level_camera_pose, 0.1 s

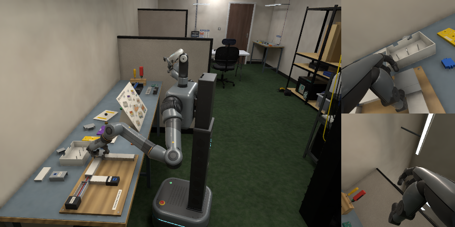R -27 431 2056, -27 48 84, -39 -85 36, 31, tips 17 14 108, 27 79 110, 6 44 75, -13 40 67. L -403 748 1028, -3 98 18, 99 0 15, 32, tips 17 -13 109, 27 -79 110, 6 -44 74, -13 -41 66. Base. Camera 1626, 1 42 91, 100 -2 0
R493608764473548584461415536031t500500500i500500500m500500500r500500500 L399687507497598518599500515032t500500500i500500500m500500500r500500500 B500500500

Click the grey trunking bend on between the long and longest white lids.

L399687508497598518599500514032i500499501m500500501r500500501
